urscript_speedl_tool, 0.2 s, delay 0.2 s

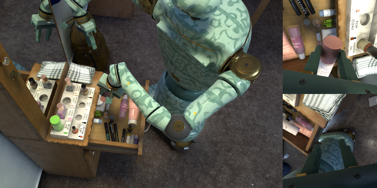R -166 877 789, 26 91 -31, -54 41 73, 36. L -83 934 553, -29 95 11, -87 -31 39, 33. Base. Camera 1133, 7 85 52, 100 -8 0

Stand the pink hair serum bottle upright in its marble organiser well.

speedl(in_tool([0.000, 0.000, 0.000, 0.00, 0.00, 0.00]), a=5) # right
rq_move(171) # right
speedl(in_tool([0.057, 0.074, -0.073, -0.21, 0.43, 0.55]), a=5) # left
rq_move(191) # left
set_base([0.000, 0.000, 0.00])
